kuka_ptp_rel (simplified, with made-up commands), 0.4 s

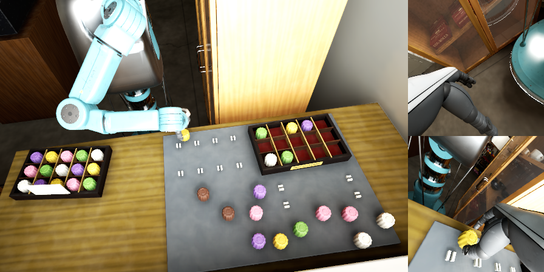R joints -50 23 51 127 88 -86 -80, 139 -397 870, 0 0 -100, 50 86 0, 28, tips 15 17 125, 15 77 126, 6 44 74. L joints -25 22 -16 54 41 -3 -13, 40 350 493, -34 0 -94, -94 0 34, 96, tips 15 12 123, 21 -106 124, 4 -106 125. Torso joints 340. Base. Camera 78 -991 1642, 13 57 -81, 95 -31 -6

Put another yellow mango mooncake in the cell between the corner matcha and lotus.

R: PTP_REL {A1 0.24, A2 -0.18, A3 -0.78, A4 -0.81, A5 -0.57, A6 0.41, A7 -0.79}
R: GRIP(27.8)
R: SET_thumb({thumb_x -0.1, thumb_y 1.2, thumb_z 0.0})
R: SET_index({index_x 0.0, index_y -1.9, index_z 0.0})
